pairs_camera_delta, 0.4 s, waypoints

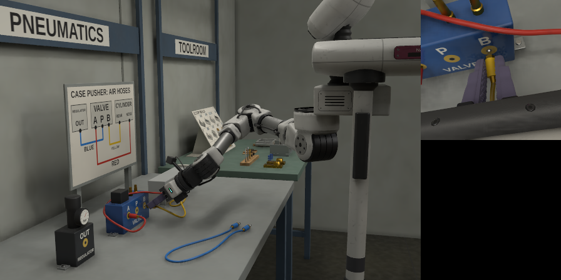R -186 208 1475, -77 56 31, 30 -12 95, 13. Base. Camera 468, -1 -99 -14

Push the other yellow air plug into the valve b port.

position x=-8 y=+0 z=+3 rotation rx=+0.1 ry=+0.1 rz=+0.2 grip=-12 | base forward=+0 left=+0 turn_left=+0.0
